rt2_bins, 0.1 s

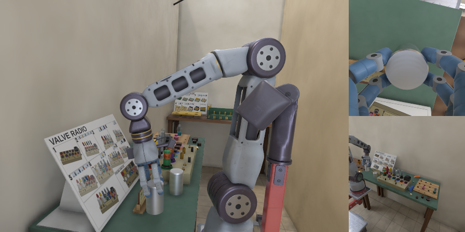R 551 72 96, -23 -5 -97, -23 97 1, 36, tips 19 -26 146, 18 26 146, -18 25 146, -18 -25 146. Base. Camera 403 678 426, 15 -97 -18, -99 -16 4

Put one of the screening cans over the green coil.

0 129 111 138 128 128 121 212 128 128 128 128 128 128 128 128 128 128 128 128 128 128 128
